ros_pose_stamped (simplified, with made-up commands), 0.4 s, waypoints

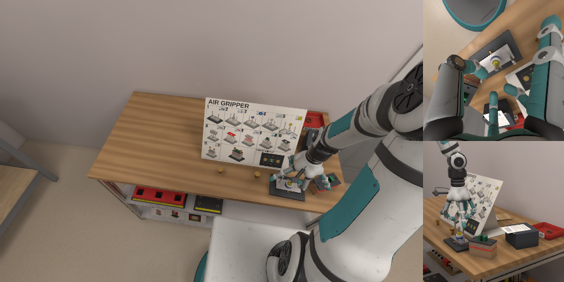R 409 -86 125, 0 0 -100, 100 -1 0, 40, tips 0 -28 132, 107 -35 135, 16 22 132, -17 23 132, -107 -35 134. Base. Camera 12 199 867, 56 9 -82, 16 -99 0
pose: {position: {x: 0.4088, y: -0.0860, z: 0.1248}, orientation: {x: -0.711, y: -0.703, z: -0.002, w: 0.001}}
gripper: {position: 0.0402}
thumb: {thumb_x: 0.0000, thumb_y: -0.0283, thumb_z: 0.1320}
index: {index_x: 0.1068, index_y: -0.0347, index_z: 0.1346}
middle: {middle_x: 0.0165, middle_y: 0.0224, middle_z: 0.1322}
ring: {ring_x: -0.0165, ring_y: 0.0228, ring_z: 0.1324}
little: {little_x: -0.1070, little_y: -0.0348, little_z: 0.1341}
base: {forward: 0.0000, left: 0.0000, turn_left: 0.000}

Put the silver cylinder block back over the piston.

pose: {position: {x: 0.4290, y: -0.1753, z: 0.1366}, orientation: {x: -0.604, y: -0.797, z: -0.002, w: 0.001}}
thumb: {thumb_x: 0.0000, thumb_y: -0.0284, thumb_z: 0.1321}
index: {index_x: 0.1122, index_y: -0.0364, index_z: 0.1293}
middle: {middle_x: 0.0165, middle_y: 0.0226, middle_z: 0.1322}
ring: {ring_x: -0.0163, ring_y: 0.0225, ring_z: 0.1323}
little: {little_x: -0.1130, little_y: -0.0364, little_z: 0.1288}
base: {forward: 0.0000, left: 0.0001, turn_left: 0.000}
